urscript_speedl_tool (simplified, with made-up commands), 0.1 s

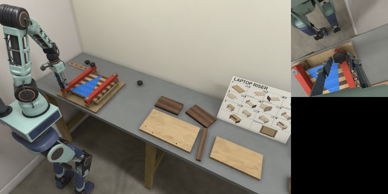R -576 862 1048, 0 100 0, -82 0 58, 57. Base. Camera 991, 1 68 73, 100 -2 0

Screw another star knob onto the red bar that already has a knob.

speedl(in_tool([0.000, 0.000, 0.000, 0.01, 0.00, 0.03]), a=5)
rq_move(190)
set_base([0.000, 0.000, 0.00])
